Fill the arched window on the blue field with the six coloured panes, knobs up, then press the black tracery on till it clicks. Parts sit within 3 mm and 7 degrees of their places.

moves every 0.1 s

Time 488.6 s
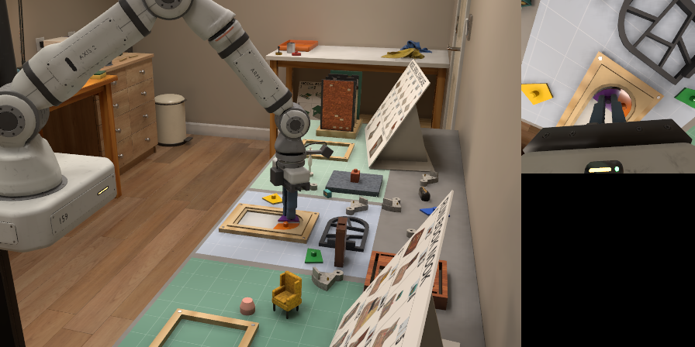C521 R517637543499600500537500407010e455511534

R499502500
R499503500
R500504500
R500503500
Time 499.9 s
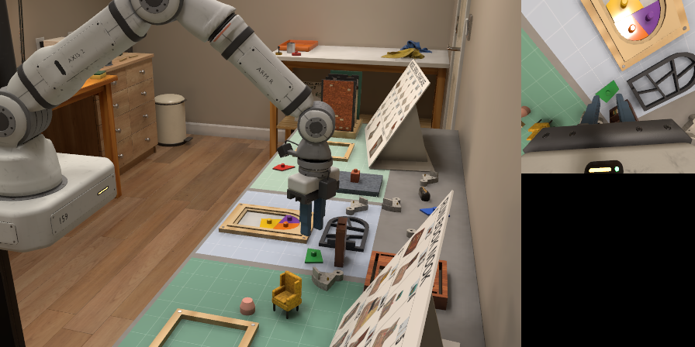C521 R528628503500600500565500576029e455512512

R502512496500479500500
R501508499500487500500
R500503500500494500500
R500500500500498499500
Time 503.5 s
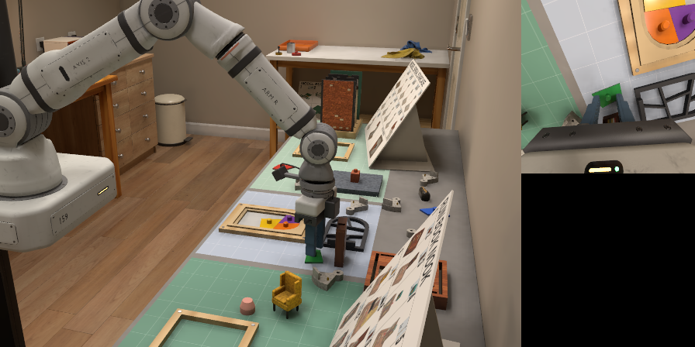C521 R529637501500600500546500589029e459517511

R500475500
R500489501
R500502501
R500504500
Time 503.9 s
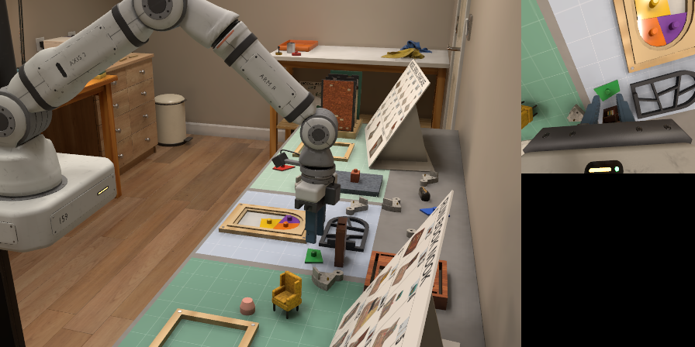C521 R529630502500600500546500589029e457514511

R500502499
hold
hold
hold
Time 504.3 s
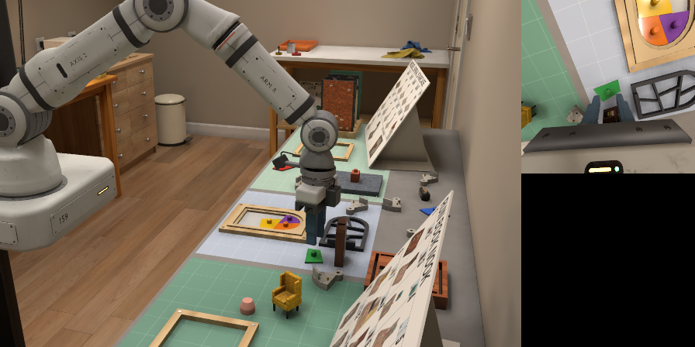C521 R529631501500600500546500589029e457515511

R499504500
R499510500
R500514500
R500514500500500500495
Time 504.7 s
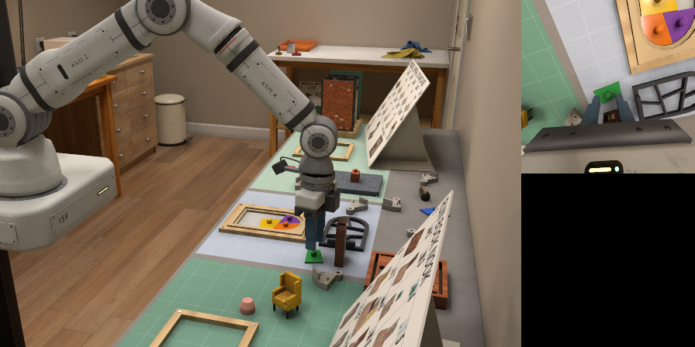C521 R529635501500600500546500589029e458517511

R500513500
R500511500
R500508500
R500504500
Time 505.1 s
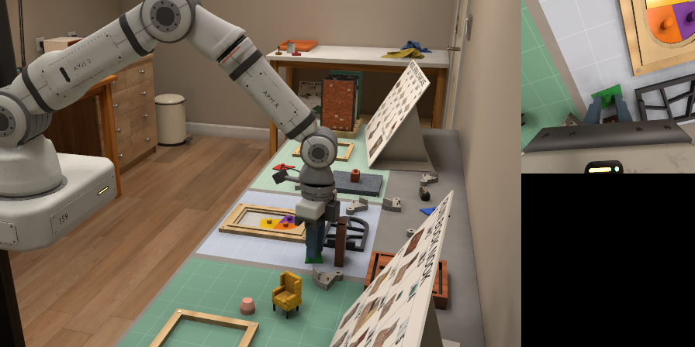C521 R529639501500600500546500589024e460519511

R499502500
hold
hold
R500499500500500500475
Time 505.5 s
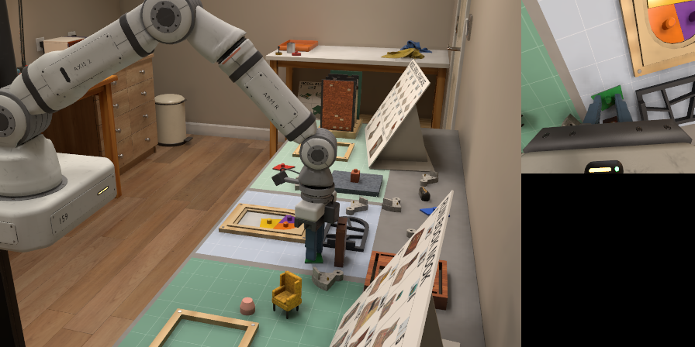C521 R529640501500600500546500589024e460520510

hold
hold
hold
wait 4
R500500500500500500519
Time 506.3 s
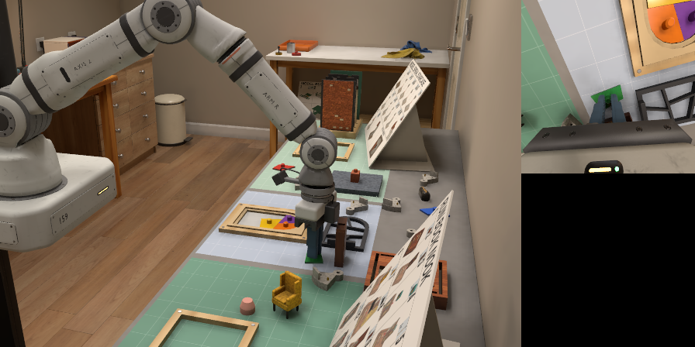C521 R529640501500600500546500589010e460520510

hold
hold
hold
hold
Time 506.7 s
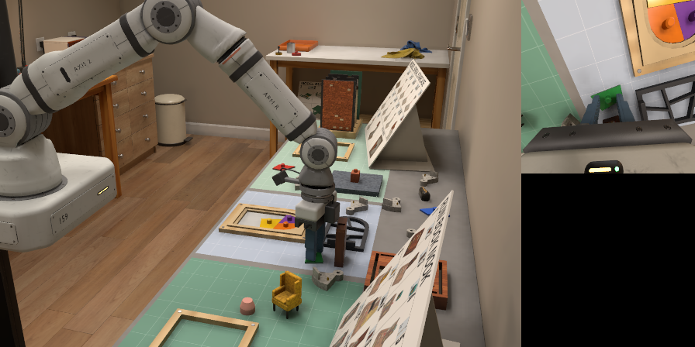C521 R529640501500600500546500589029e460520510

hold
R500497500
R499491500
R499482500
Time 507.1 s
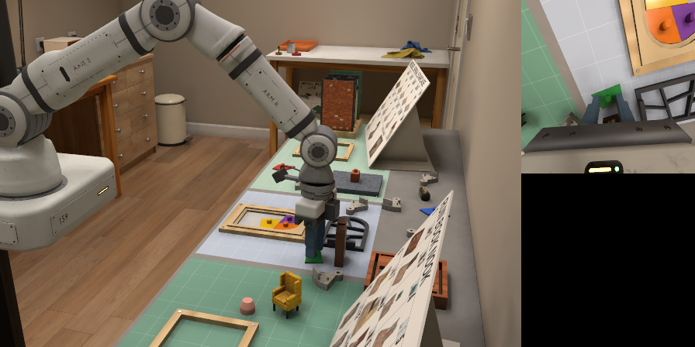C521 R529637501500600500546500589029e460519511

R500472500
R501475500
R500489501
R500502501
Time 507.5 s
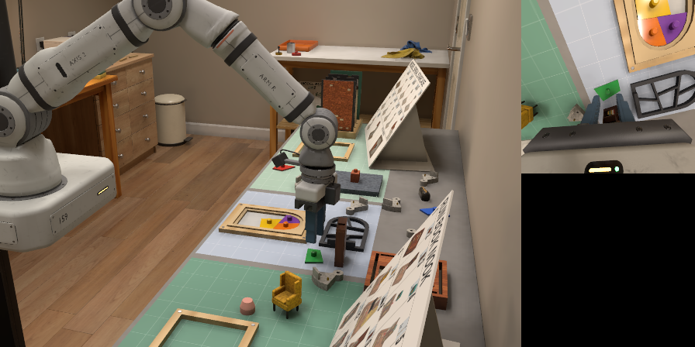C521 R529630502500600500546500589029e457514511

R500504500
R500502499
hold
hold
hold
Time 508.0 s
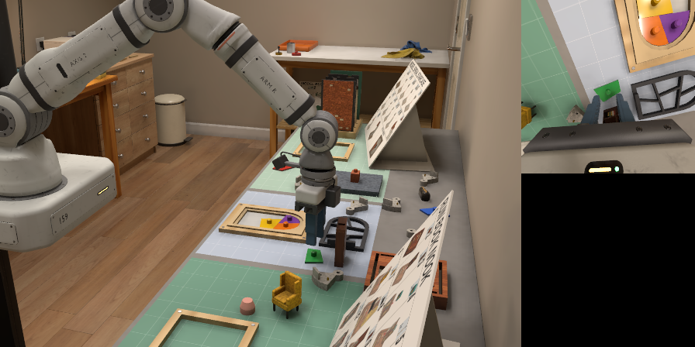C521 R529631501500600500546500589029e457515511

R500504500
R499509500
R499514500
R499514500499500500495
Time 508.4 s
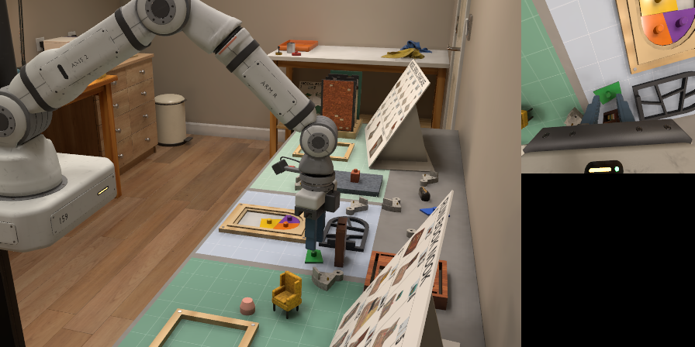C521 R529635501500600500546500589029e458517511

R500513500
R500511500
R500507500
R500504500
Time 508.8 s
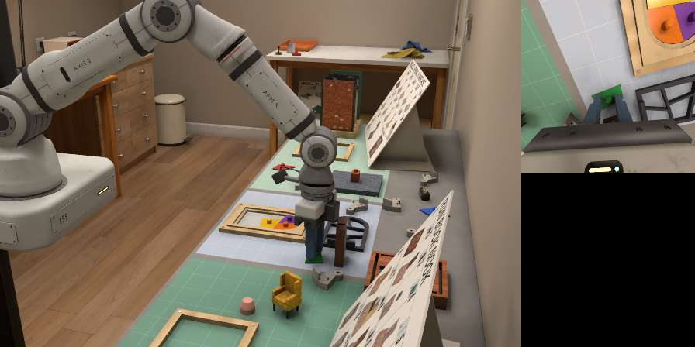C521 R529639501500600499546501589024e460519511

hold
hold
R499500500500500500475
hold
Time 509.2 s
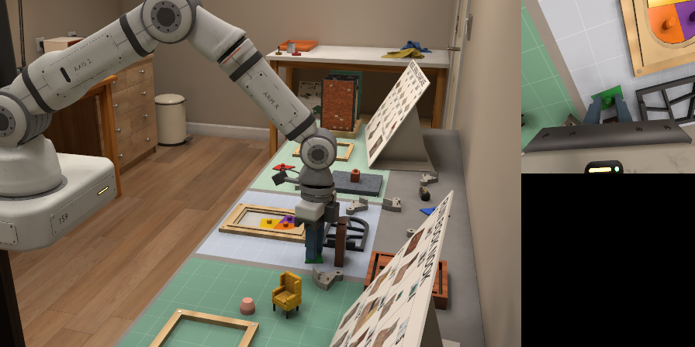C521 R529640501500600499546501589024e460520511

hold
hold
hold
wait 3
R500499500500500500519
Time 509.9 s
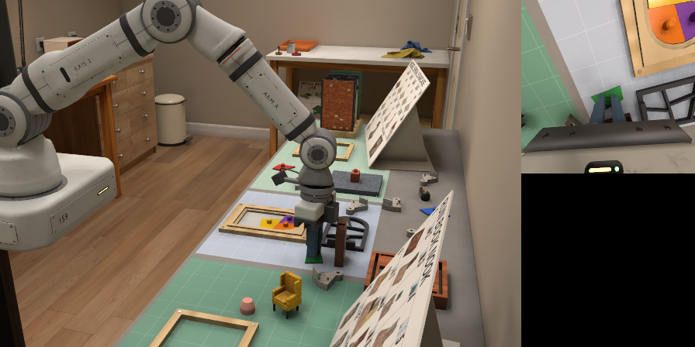C521 R528640501500600499546501589010e460520511

hold
hold
R500500500
hold
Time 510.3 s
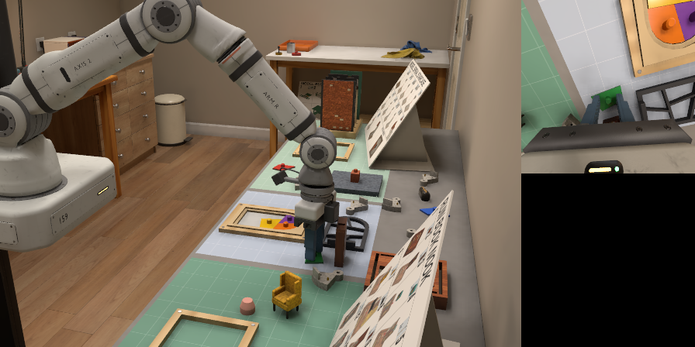C521 R529640501500600499546501589029e460520511

hold
R500497500
R500491500
R500481500
R500471500
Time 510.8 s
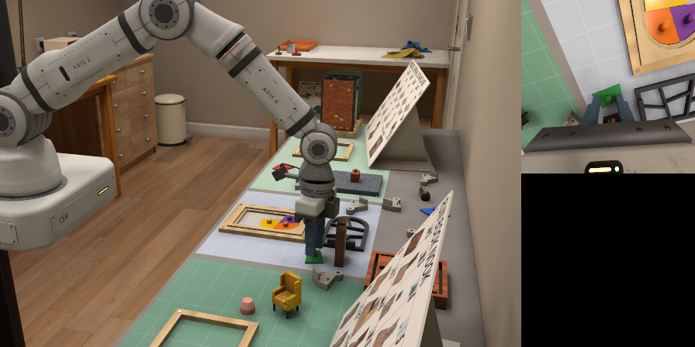C521 R529636501500600499546501589029e459517511

R500475500
R500490500
R500503500
hold
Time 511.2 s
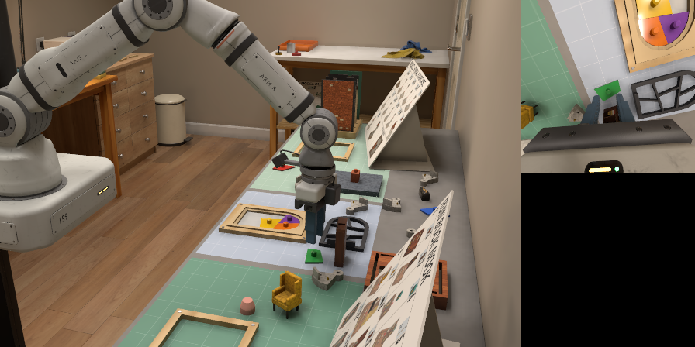C521 R529630501500600499546501589029e457514511

R500502500
hold
hold
hold
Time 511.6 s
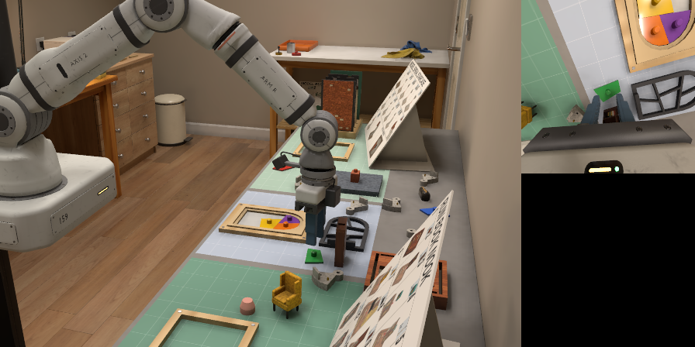C521 R529631501500600499546501589029e457515511

hold
R500504500
R500509500501501500500
R500513500
R500514500500500500495
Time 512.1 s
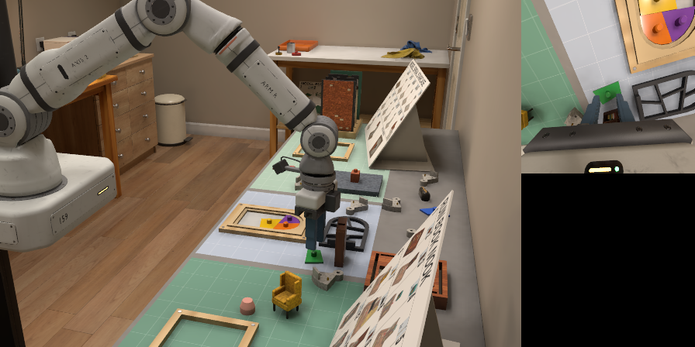C521 R529634501500600500547500588029e459517511

R499513500
R499511500
R500508500
R500504500
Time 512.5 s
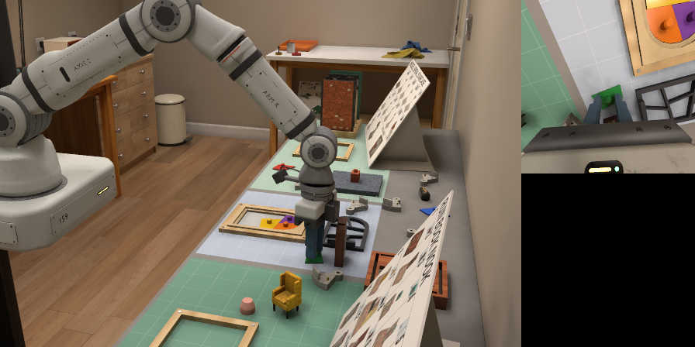C521 R529639501500600500547500588024e460519511

R500502500
hold
R500500500500500500475
hold
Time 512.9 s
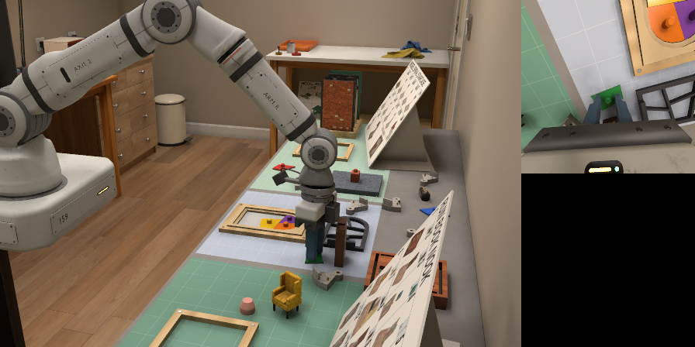C521 R529640501500600500547500588024e460520511

hold
hold
hold
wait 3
R499500500500500500519
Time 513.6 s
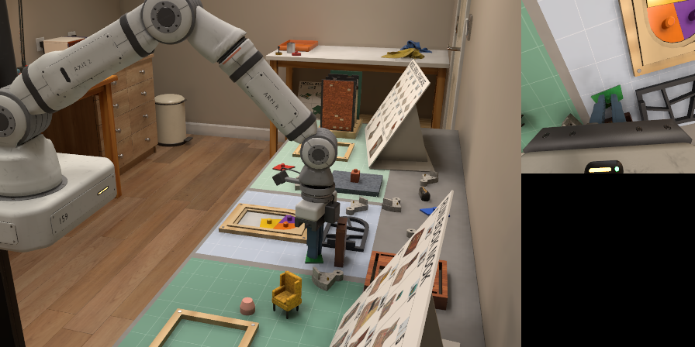C521 R529640501500600500547500588010e460520511

hold
hold
hold
hold
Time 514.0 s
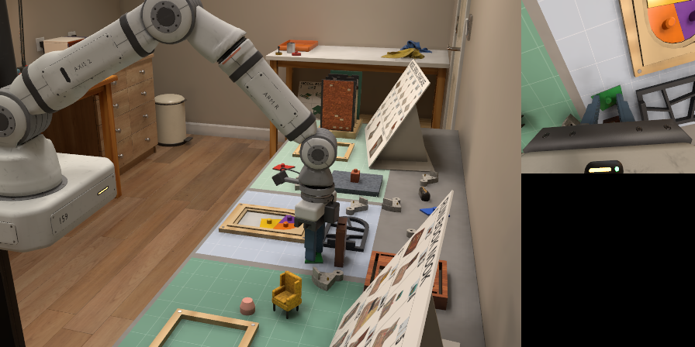C521 R529640501500600500547500588029e460520511

hold
R500496500
R500491500
R500482500
R500472500
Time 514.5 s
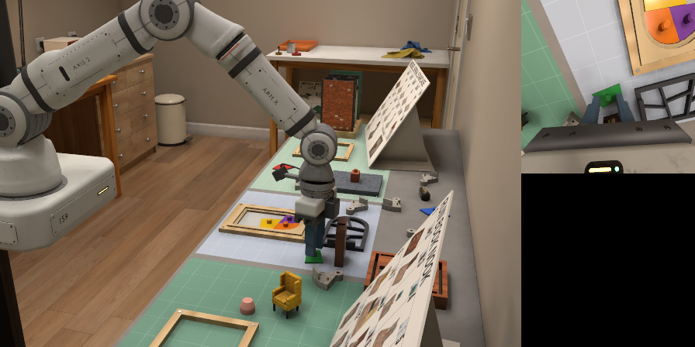C521 R529636501500600500547500588029e459518511

R500474500
R500489500
R500502500
R501505500
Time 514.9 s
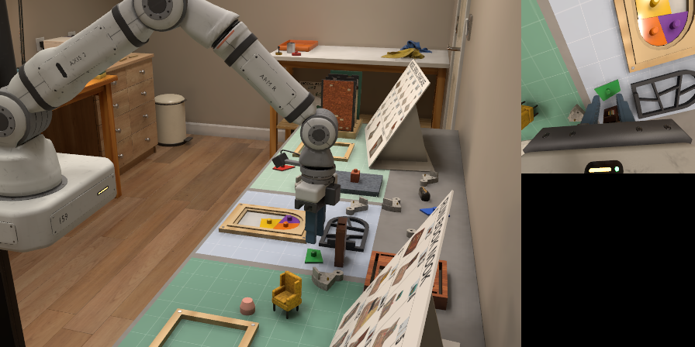C521 R529630501500600500547500588029e457514511

hold
hold
hold
R499505500500500499500
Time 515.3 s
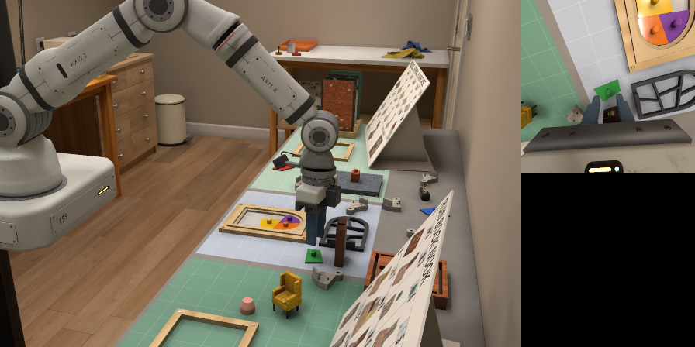C521 R529631501500600500547500588029e457515511

R499510500
R499514500
R500514500500500500495
R500513501
